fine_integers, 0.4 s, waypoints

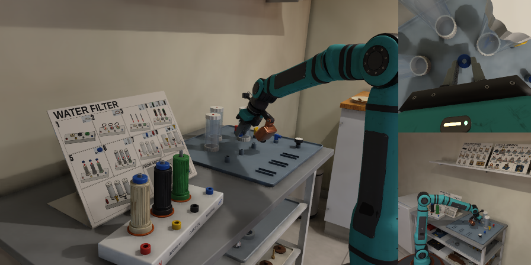R 648 -347 59, 48 -13 -87, -26 -97 0, 29. Camera 10 891 461, 54 -79 -28, -82 -57 4
64771,-34696,5945,29505,-3859,7865,2924

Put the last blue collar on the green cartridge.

60957,-20873,10051,30000,-1925,8000,2759
